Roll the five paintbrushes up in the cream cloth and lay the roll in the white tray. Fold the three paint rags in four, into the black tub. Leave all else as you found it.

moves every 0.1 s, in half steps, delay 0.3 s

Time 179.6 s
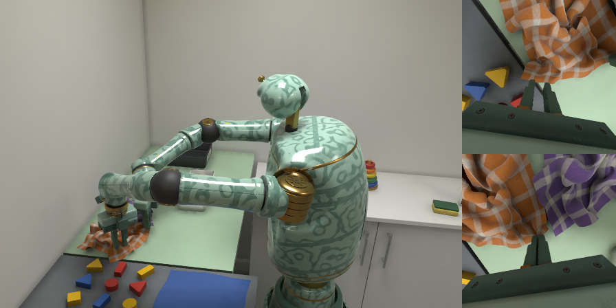C524 R431713563500600500515500599002e482638610 L416709526501600500584499555018e465627478

R504496505 L496500501501538502500
R504496505 L497500503500538500503
R504496505 L496502501500538500500
R504496505 L498502501500538500503
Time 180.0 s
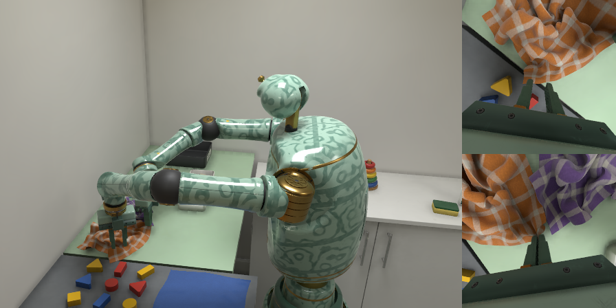C524 R431712564500600500515500599002e482637611 L416709526501600500596500529025e465628479

R504496505 L498500501500538500500
R506496505 L496500501500538500503
L496504501500536500500
R503496503 L498510501500532500500
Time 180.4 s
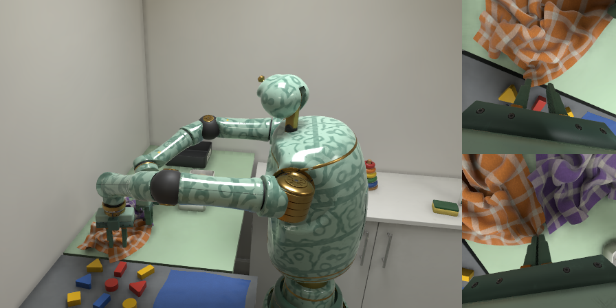C524 R432712565501600500515500599002e482637612 L415709526500600500600500505031e465628479

L501520502501520502500
L501526502
L500528500
L500524500
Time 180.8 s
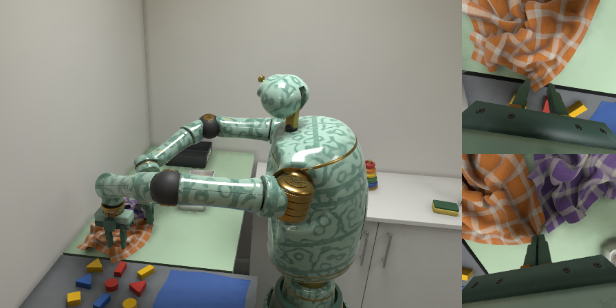C524 R433711566501600500515500599002e482636614 L414711526501600500597499477034e464630480

L502520499
L502512499
L502508499
hold
